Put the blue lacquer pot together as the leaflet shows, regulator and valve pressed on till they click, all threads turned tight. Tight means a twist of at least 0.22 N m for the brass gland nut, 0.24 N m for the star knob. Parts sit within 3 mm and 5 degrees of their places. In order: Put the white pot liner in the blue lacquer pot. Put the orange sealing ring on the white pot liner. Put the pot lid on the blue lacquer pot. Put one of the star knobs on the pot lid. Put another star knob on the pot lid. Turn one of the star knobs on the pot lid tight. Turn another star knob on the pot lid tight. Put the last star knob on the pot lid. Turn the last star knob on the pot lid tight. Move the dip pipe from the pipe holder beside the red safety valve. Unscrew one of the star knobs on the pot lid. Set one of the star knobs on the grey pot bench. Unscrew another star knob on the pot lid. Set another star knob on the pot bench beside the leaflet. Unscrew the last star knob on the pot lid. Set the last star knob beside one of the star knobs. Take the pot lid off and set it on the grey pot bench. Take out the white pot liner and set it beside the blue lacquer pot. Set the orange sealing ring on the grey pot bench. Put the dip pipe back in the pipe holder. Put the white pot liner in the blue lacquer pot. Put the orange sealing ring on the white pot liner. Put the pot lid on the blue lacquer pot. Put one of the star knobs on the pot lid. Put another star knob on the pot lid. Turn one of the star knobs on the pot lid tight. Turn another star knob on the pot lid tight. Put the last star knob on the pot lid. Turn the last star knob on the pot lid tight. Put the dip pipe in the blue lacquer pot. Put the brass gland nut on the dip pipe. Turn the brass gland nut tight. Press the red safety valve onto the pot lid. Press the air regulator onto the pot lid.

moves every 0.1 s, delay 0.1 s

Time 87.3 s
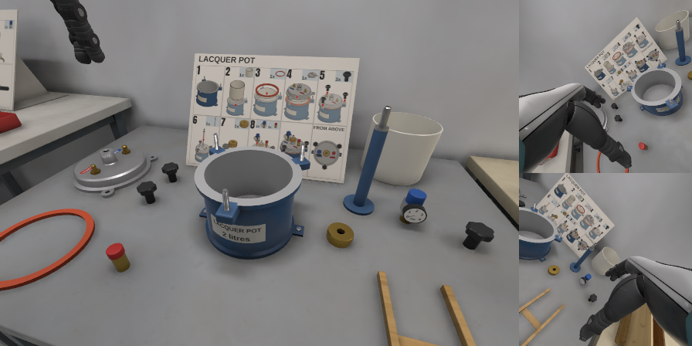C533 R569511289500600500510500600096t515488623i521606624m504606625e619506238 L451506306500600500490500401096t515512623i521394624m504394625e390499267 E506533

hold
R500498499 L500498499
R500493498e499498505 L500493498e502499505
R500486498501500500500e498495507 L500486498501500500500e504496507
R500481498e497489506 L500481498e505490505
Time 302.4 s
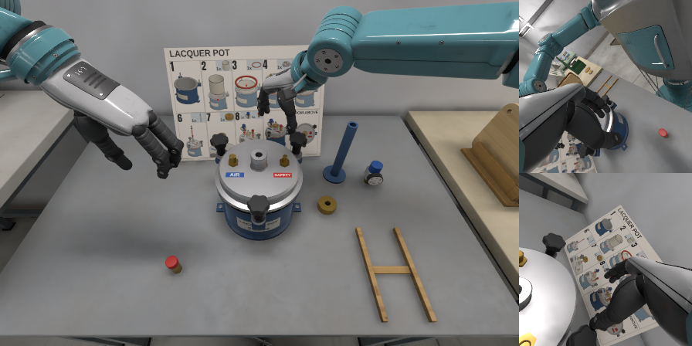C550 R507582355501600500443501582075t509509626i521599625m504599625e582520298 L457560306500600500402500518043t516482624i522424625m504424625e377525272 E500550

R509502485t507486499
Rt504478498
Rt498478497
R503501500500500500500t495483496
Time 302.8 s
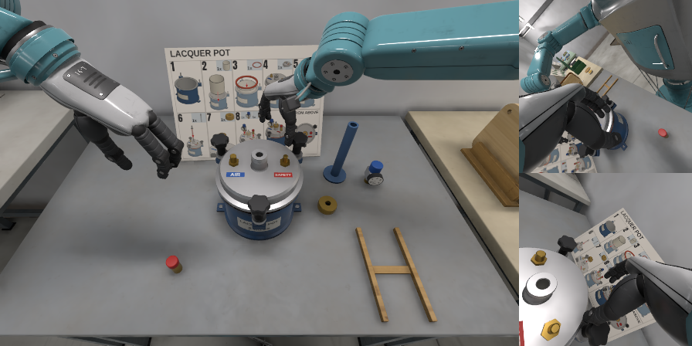C550 R508582352501600500444501583084t521500626i521599625m504599625e585519297 L457560306500600500402500518043t516482624i522424625m504424625e377525273 E500550

Rt493488497
Rt493495498
Rt495499499
Rt496502500
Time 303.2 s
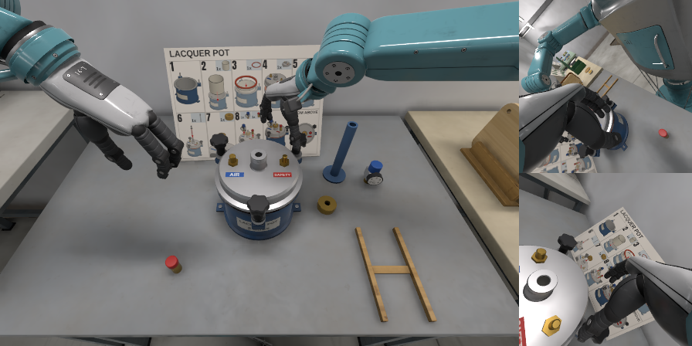C550 R509582351501600500444501583096t516485622i521599625m504599625e585519296 L457560306500600500402500518043t516482624i522424625m504424625e377525273 E500550

Rt496504500
R501500499t498505502i500495500m500495500
R500500494t499506502i500489500m500490500
R502499492t500505502i500488500m500488500
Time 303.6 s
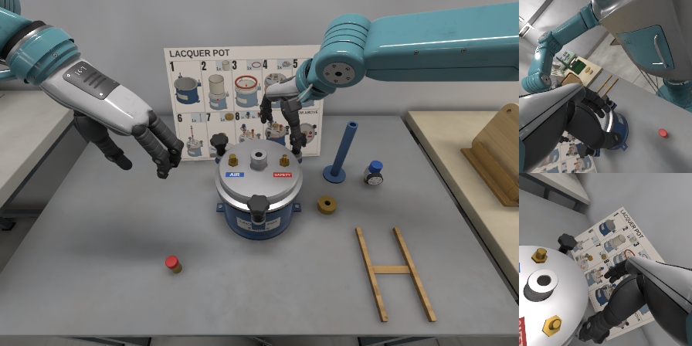C550 R509582351501600500444501583094t515488623i521596626m504597625e585519296 L457560306500600500402500518043t516482624i522424625m504424625e377525273 E500550

R506500492i500489500m500488500
R509500494i500488500m500488500
R511499495t500504501i500499500m500499500
R511499495t500518502i500493499m500497499
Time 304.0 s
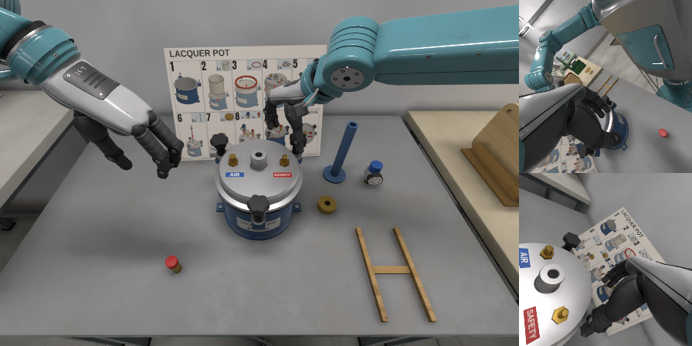C550 R512582348501600500444500583074t515492624i521581626m504582625e589518294 L457560306500600500402500518043t516482624i522424625m504424625e377525273 E500550

R511499495t500504500i500496500m500496500
R511500495t500505499m500495500
R512500496t500504498i500498500m500496500
R509500496t500508499
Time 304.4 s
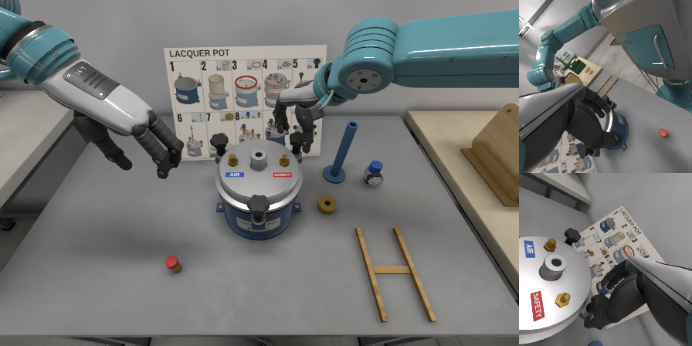C550 R517582346501600500444500583061t515501625i521577625m504578625e594519292 L457560306500600500402500518043t516482624i522424625m504424625e377525272 E500550

Rt500510500
Rt500508500i500499500
R500500500t501517499i499489499m500494499
Rt500501500i500501500m500499500
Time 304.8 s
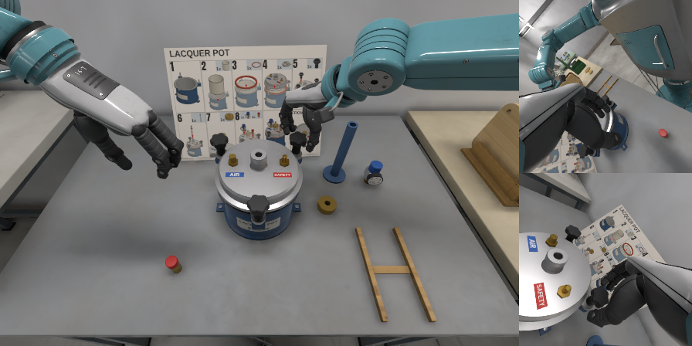C550 R518582345501600500444501583045t515515624i521574625m504576625e595519291 L457560306500600500402500518043t516482624i522424625m504424625e377525272 E500550

Rt500502500i500503500
hold
hold
Rt500502500i500498500m500498500
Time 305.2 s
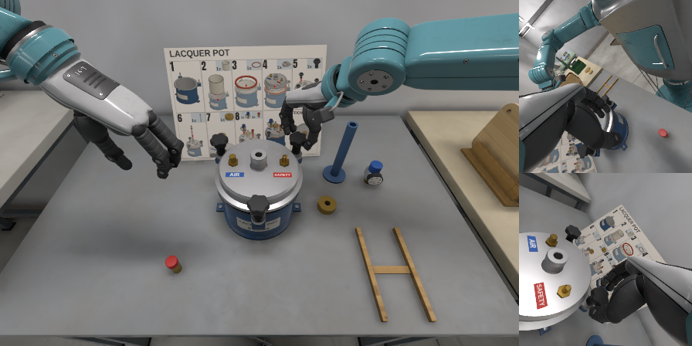C550 R518582345501600500444501583044t515517624i521576625m504575625e595519291 L457560306500600500402500518043t516482624i522424625m504424625e377525272 E500550

Rt500505500i500496500m500496500
Ri500496500m500496500
Rt500505500i500496500m500496500
Rt500504500i500496500m500496500
Rt500499500i500496500m500496500
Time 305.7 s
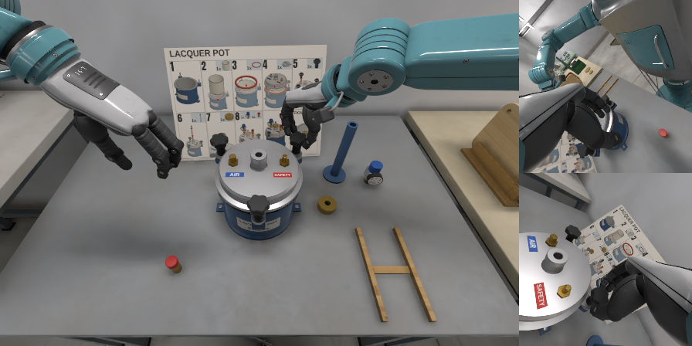C550 R518582345501600500444501583034t515521625i521571625m504570625e595519291 L457560306500600500402500518043t516482624i522424625m504424625e377525273 E500550

Ri500496500m500496500
Ri500496500m500496500
Ri500501500m500496500
Rm500496500
Rt500504500i500498500m499500500
Rt500510498i500494499m500499499
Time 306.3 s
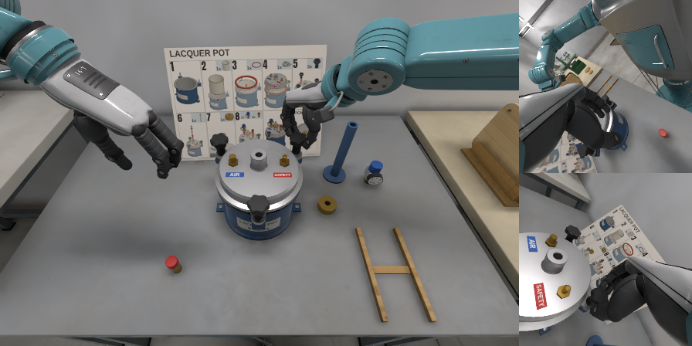C550 R518582345501600500444501583032t515520625i521569625m504566625e595518291 L457560306500600500402500518043t516482624i522424625m504424625e377525272 E500550

hold
Rt501509499i500494499m500497499
Rt501510498i500493498m500496499
Rt501511498
Rt501512498i499491498m500495499
R500499500500497500500
R500499500500495500500
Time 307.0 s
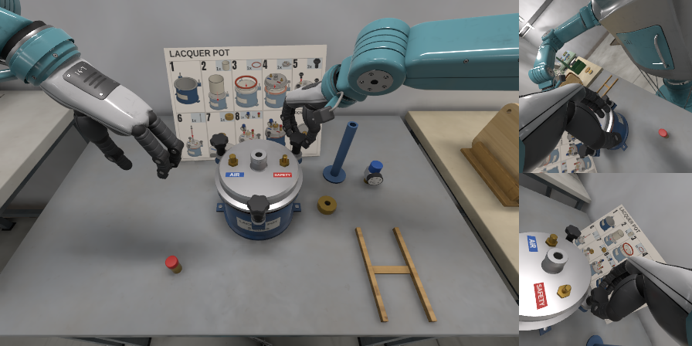C550 R518582345501600500443501582029t515522624i521567625m504565625e595519291 L457560306500600500402500518043t516482624i522424625m504424625e377525272 E500550

R500498500500493500500
R500496500500493500500e501499499
R500495500500494500500t500513497e502497498
R500500500500500500500t500516496i500489497m501495498
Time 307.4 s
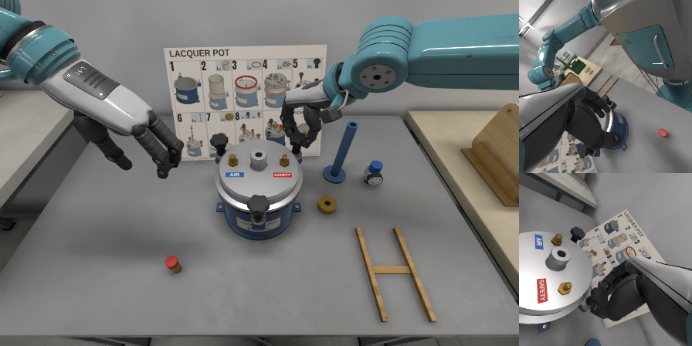C550 R518582345501600499436501577029t516522625i521567626m504565625e596519291 L457560306500600500402500518043t516482624i522424625m504424625e377526272 E500550

Ri500488497m501494498
R500499500500501500500t500517496
hold
hold
hold
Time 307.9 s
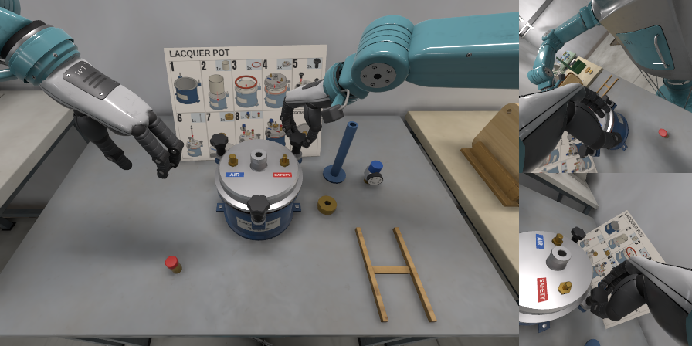C550 R518581345501600500436501577028t516523624i521567626m504565625e596519291 L457560306500600500402500518043t516482624i522424625m504424625e377525272 E500550

R500499500500491500500
R500499500500482500500
R500499499500472500500
R500499499500465500500e501530505
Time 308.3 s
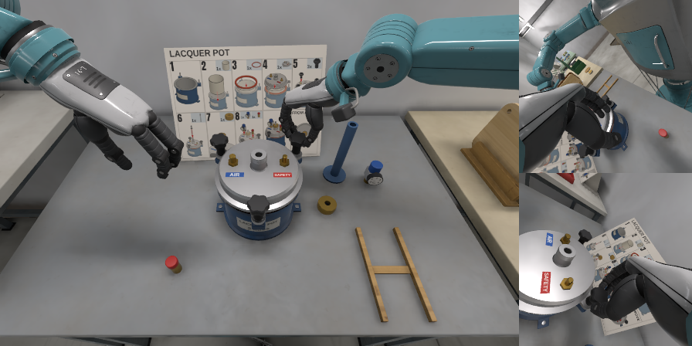C550 R518581345501600500416501555028t516523624i521567626m504565626e597522291 L457560306500600500402500518043t516482624i522424625m504424625e377525272 E500550

R500500499500459500500
R501500499500457500500
R500500499500456499500
R501500499500455499500
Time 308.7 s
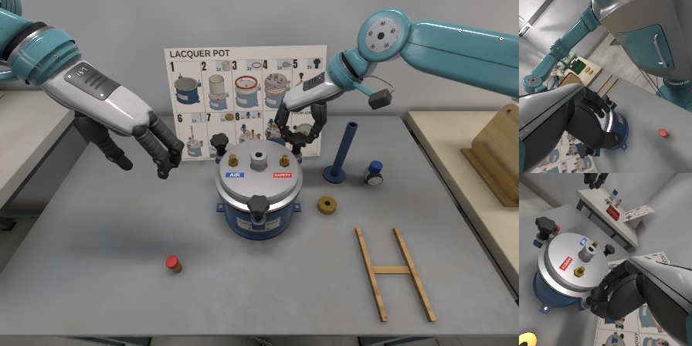C550 R518582345501600500400501504028t516523624i521567626m504565626e591534296 L457560306500600500402500518043t516482624i522424625m504424625e377525272 E500550

R501500499500455500500
R501500499500456500500e456501515
R502500499501456499500
R502499499501457499500e446493510
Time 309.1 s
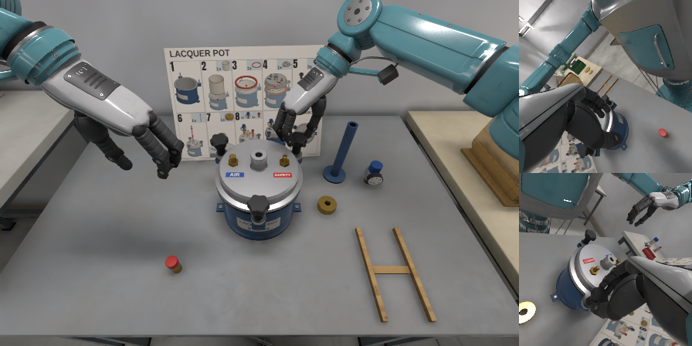C550 R518581344499600500418500443028t515523624i521567626m504565626e573536302 L457560306500600500402500518043t516482624i522424625m504424625e377525272 E500550

R502499499500470499500
R501499499500487499500
hold
hold
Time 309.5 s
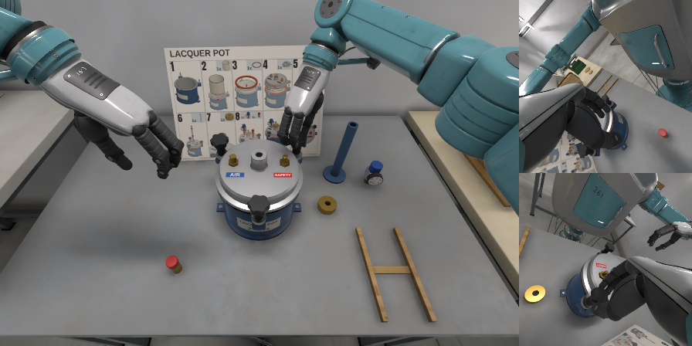C550 R518581344499600500436500423028t515523624i521567626m504565626e562535303 L457560306500600500402500518043t516482624i522424625m504424625e377525272 E500550

hold
R502500500t501514497i499489497
R503502500t500506499i500496499m500498499
R503502500500503499500t500499500i500501500m500501500
R503501500500505499500t500499500
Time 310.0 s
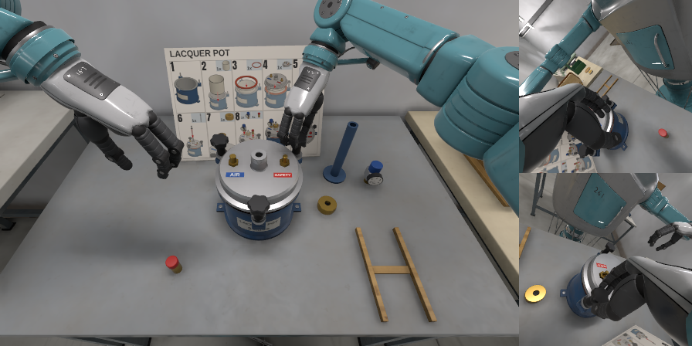C550 R518581344500600500435500424030t514522625i521568626m504566626e563535304 L457560306500600500402500518043t516482624i522424625m504424625e377525273 E500550

R502502501500507500500t501498500i500502500m500502500
R502502501500510500500t501498500i500502500m500502500
R501501500500514500500t501496500i500505500m500504500
R500500500500520500500t500495500i500508499m500509499
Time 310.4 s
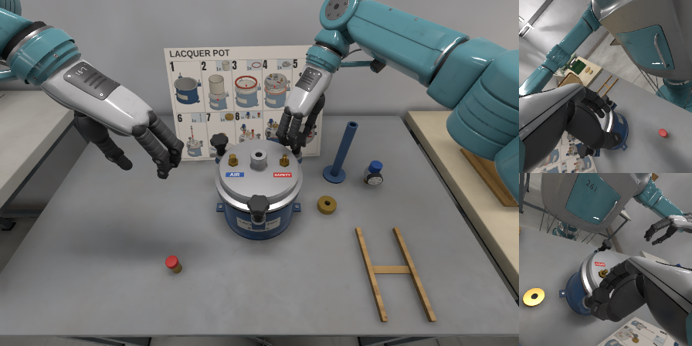C550 R519582344500600500426500433036t515520624i521571626m504570626e568536303 L457560306500600500402500518043t516482624i522424625m504424625e377525273 E500550

R500500501500533500500t500498500i500505500m500509499e542498491
R500500501500545500500m500505500
R500499500500551501500m500501500
R500499499501552501500m500498500e545486480
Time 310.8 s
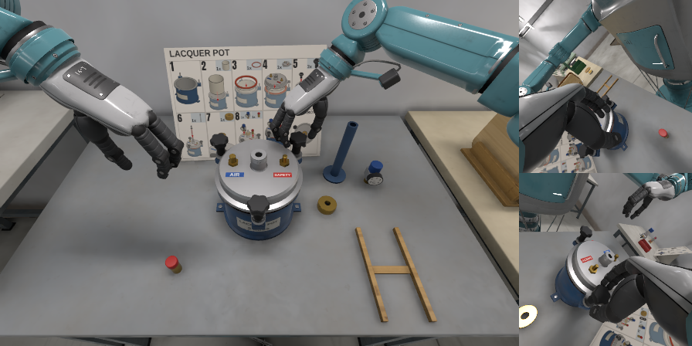C550 R519582345501600500401501485045t515517624i521576626m504578625e587534298 L457560306500600500402500518043t516482624i522424625m504424625e377525272 E500550

R499499499501549501500
R499499500500545502500e521471485
R499500500500541502500
R500499500500540501500
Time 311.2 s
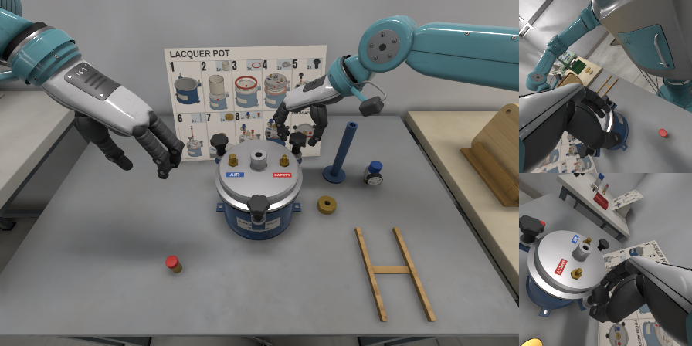C550 R519582345501600500413501550044t515517624i521576626m504576625e597523292 L457560306500600500402500518043t516482624i522424625m504424625e377526273 E500550

R499499499500539501500
R499500500500541500500e493492502
R499500501500544500500
R500500502500548501500
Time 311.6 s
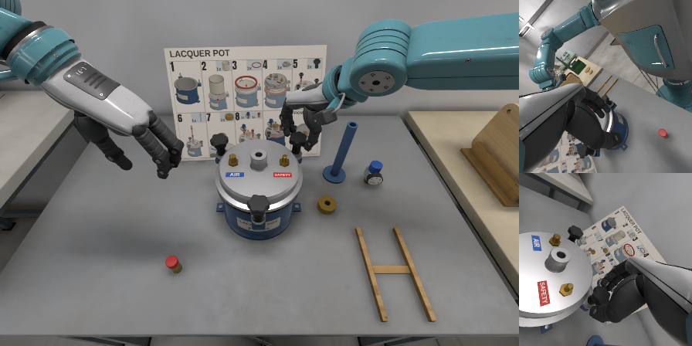C550 R518582344501600499456501590044t515517624i521576626m504576625e594518292 L457560306500600500402500518043t516482624i522424625m504424625e377525272 E500550

R500498501501550500500
R500499500500552500500
R500500501500553500500e456494514
R500501501500554499500
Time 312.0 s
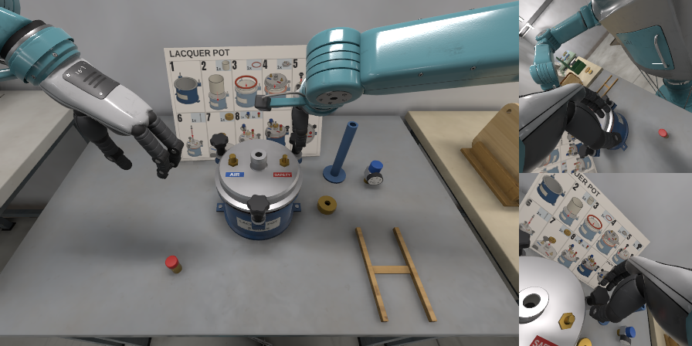C550 R518582345499600500538500593044t515517624i521576626m504576625e579516297 L457560306500600500402500518043t515482624i522424625m504424625e377525272 E500550

R500500500500553499500
R500500499500542499500
R500500499499521499500
R500500499499506500500e494498500
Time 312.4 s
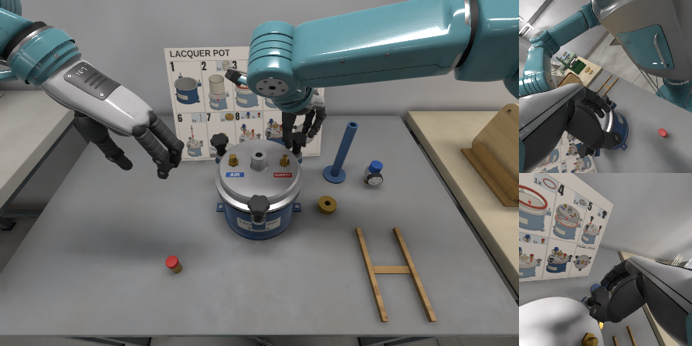C550 R519582345500600500576500565044t515517624i521576626m504576625e565517301 L457560306500600500402500518043t516482624i522424625m504424625e377525272 E500550

hold
hold
hold
R500500500500498500500t500505500i500493500m500495500
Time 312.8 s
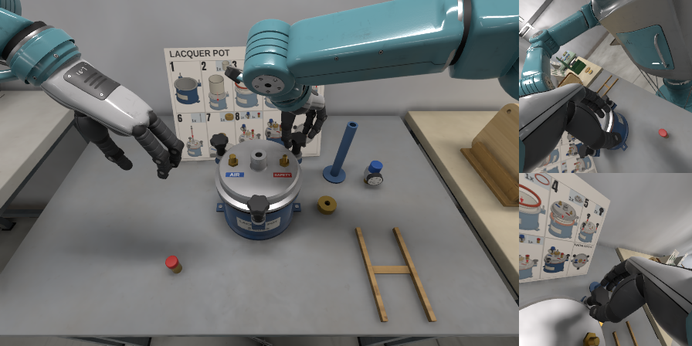C550 R519582345500600500576500565043t515518624i521576626m504576625e565517301 L457560306500600500402500518043t516482624i522424625m504424625e377525272 E500550

R500500500500496500500
R500500500500495500500t500505500i500493499m500495500
R500500501500495500500t500505500i500493499m500495500
R500500501500494500500t500499500i500493500m500495500
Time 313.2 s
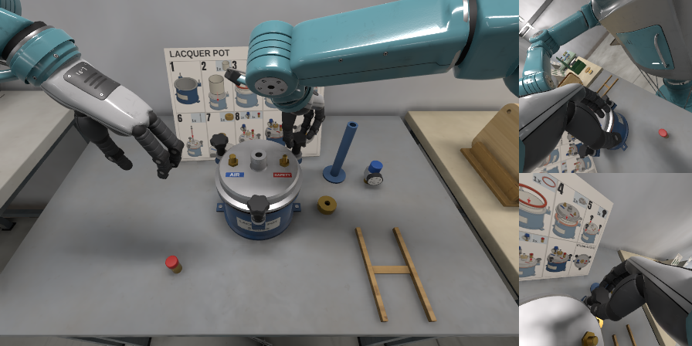C550 R518582345500600500571500570032t515522625i521568626m504569625e566516301 L457560306500600500402500518043t516482624i522424625m504424625e377525273 E500550

R500500500500493500500t500499500i500499500m500495500
R500500500500490500500m500495500
R499500499500487500500t500503500i500496499m500499500
R499500499500484500500t500510498i500491498m500499499
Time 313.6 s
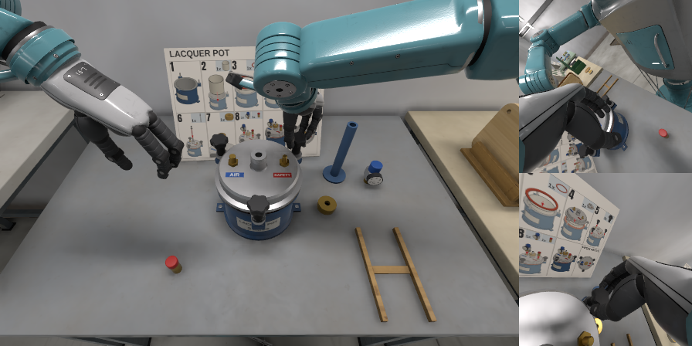C550 R519582345500600500561500579032t515520625i521568626m504566626e570516300 L457560306500600500402500518043t516482624i522424625m504424625e377525272 E500550

R499500500500480500500t501515497i500488497m500497498
R499499500500470500500t501515497i499487497m500495498e526497493
R499499500500459500500t501515497
R500498499500454500500i499487497e540501487
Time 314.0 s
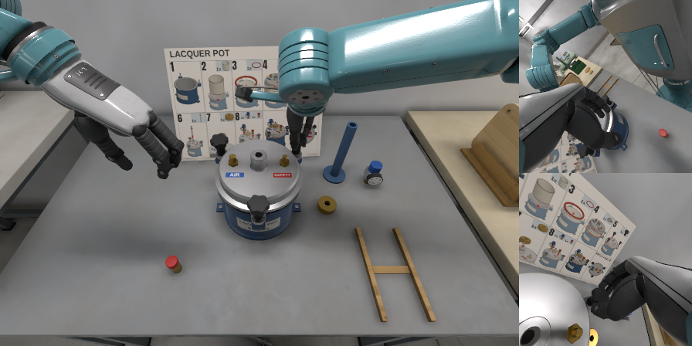C550 R518582345501600500514500599029t515523625i521567626m504566625e580516297 L457561306500600500402500518043t516482624i522424625m504424625e377526273 E500550

R500498499500453501500t502517496i500486496m501495498
R500498499500452500500t502519495i500484495m501494498
R500498499500453500500i499484495e527507488
R500498499499456500500m500494498
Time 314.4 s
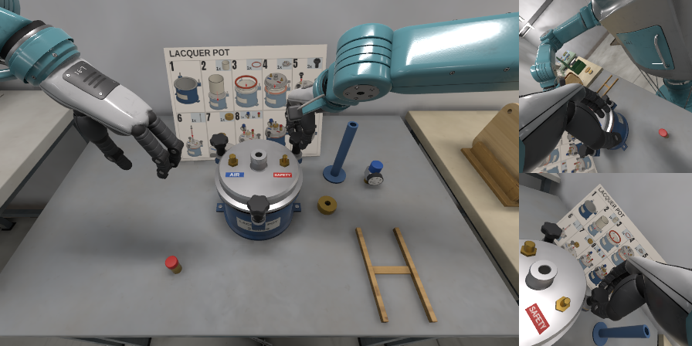C550 R518582345501600500448500586028t515523624i522567626m504566625e594519292 L457560306500600500402500518043t516482624i522424625m504424625e377526272 E500550

R500498499499459500500
R501498499500460501500
R501498499500461501500e502525504
R501498499499460500500
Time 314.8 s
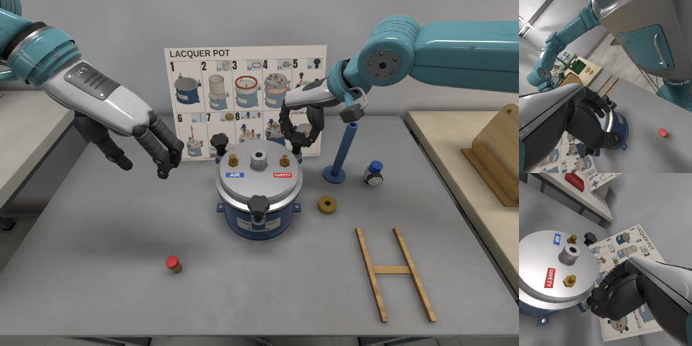C550 R518582345500600501413500550028t516523624i521567626m504566625e598526291 L457560306500600500402500518043t516482624i522424625m504424625e377525272 E500550

R501498499499456499500
R502498499499453500500
R502499499499452500500
R501501500499452499500
